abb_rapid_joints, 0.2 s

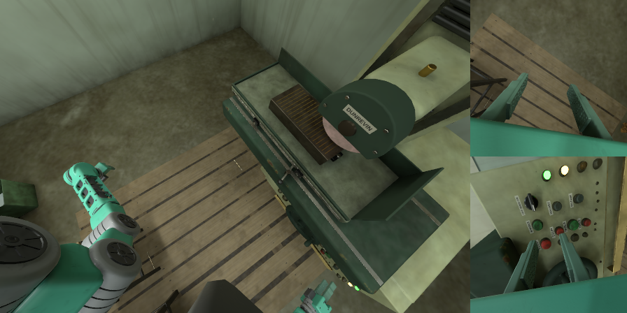R joints 67 -33 15 69 122 -56 -25, 281 -463 711, 91 -33 -26, -25 9 -96, 38. L joints 90 -22 48 50 16 -59 16, -4 737 717, -1 42 -91, 100 1 0, 73. Torso joints 363. Base. Camera 245 34 1560, 29 22 -93, 60 -80 0
T_ROB_R: MoveAbsJ [67.4,-33.4,14.8,68.8,121.7,-56.1,-25.2], vmax, fine, tool0;
T_ROB_R: g_MoveTo 38.2;
T_ROB_L: MoveAbsJ [90.4,-22.2,48.0,49.9,15.7,-59.2,16.2], vmax, fine, tool0;
T_ROB_L: g_MoveTo 72.6;
Set_torso [362.9];
Set_base [0.0,0.0,0.0];

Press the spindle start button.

T_ROB_R: MoveAbsJ [67.3,-33.4,14.9,68.9,121.6,-55.9,-25.2], vmax, fine, tool0;
T_ROB_R: g_MoveTo 62.7;
T_ROB_L: MoveAbsJ [90.4,-22.1,48.0,49.8,15.7,-59.2,16.2], vmax, fine, tool0;
Set_base [0.0,-0.1,0.0];
